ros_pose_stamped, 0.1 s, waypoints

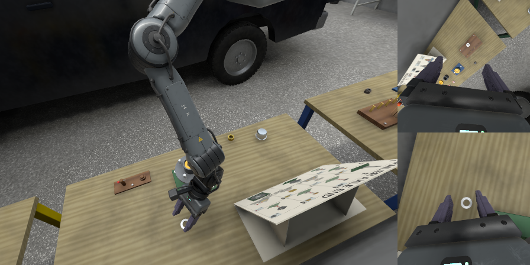R 335 -649 68, 4 -59 -80, -100 -7 0, 54. L 519 386 634, 18 -10 -98, -94 -31 -14, 94. Base. Camera 545 -673 696, -58 34 -74, 58 81 -8
right_pose: {position: {x: 0.3350, y: -0.6492, z: 0.0677}, orientation: {x: 0.694, y: -0.649, z: 0.229, w: 0.213}}
right_gripper: {position: 0.0543}
left_pose: {position: {x: 0.5185, y: 0.3861, z: 0.6342}, orientation: {x: -0.803, y: 0.588, z: -0.102, w: 0.015}}
left_gripper: {position: 0.0940}
base: {forward: 0.0000, left: 0.0000, turn_left: 0.000}

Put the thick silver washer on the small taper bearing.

right_pose: {position: {x: 0.3348, y: -0.6496, z: 0.0597}, orientation: {x: 0.694, y: -0.648, z: 0.230, w: 0.213}}
left_pose: {position: {x: 0.5182, y: 0.3863, z: 0.6337}, orientation: {x: -0.803, y: 0.588, z: -0.102, w: 0.015}}
base: {forward: 0.0004, left: -0.0002, turn_left: 0.000}
